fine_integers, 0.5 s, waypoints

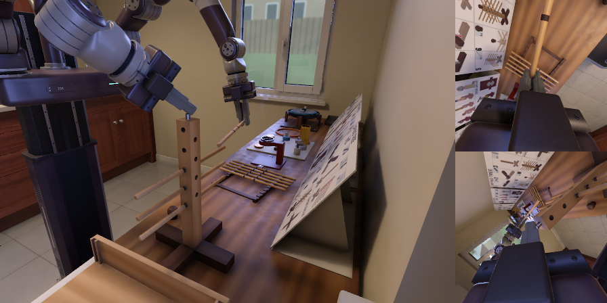R 595 -77 370, 16 79 -59, -37 -51 -78, 0. L 554 248 264, 22 3 -98, -94 -27 -22, 9. Base. Camera 921 -453 469, -49 79 -37, 85 53 2
59460,-7654,36965,-21437,5025,345,0,55366,24771,26390,-23758,17962,-2349,867,0,0,0

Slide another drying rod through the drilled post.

59360,-7554,36389,-21537,5075,427,28,58023,23434,27552,-21280,20374,-2808,0,-1,-7,-1
